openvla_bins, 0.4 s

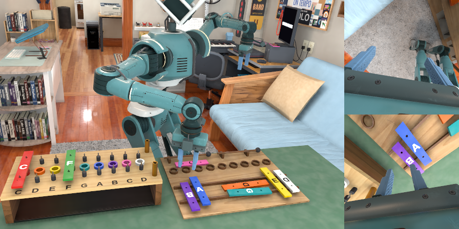R 52 170 1013, -7 91 41, 96 17 -21, 37. L 402 -278 1678, -6 91 41, -51 32 -80, 110. Base. Camera 704, 6 -91 -41

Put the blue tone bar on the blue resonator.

152 154 143 131 76 104 87 128 128 128 128 128 128 255 128 128 128
